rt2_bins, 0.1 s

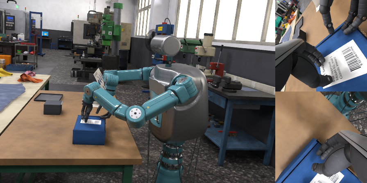R 469 -72 104, 68 -10 -73, -72 11 -69, 21, tips 15 29 124, 21 65 125, 4 65 125. L 561 -15 95, 13 1 -99, -9 100 0, 37, tips 15 -19 124, 21 -72 125, 4 -70 126. Base. Camera 713 1450 577, -29 -94 -20, -96 27 9

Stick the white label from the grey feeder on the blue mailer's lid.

0 128 128 128 128 128 128 174 128 128 128 128 128 128 128 128 128 129 128 128 128 128 128 144 128 128 128 128 128 128 128 128 128 128 128 128
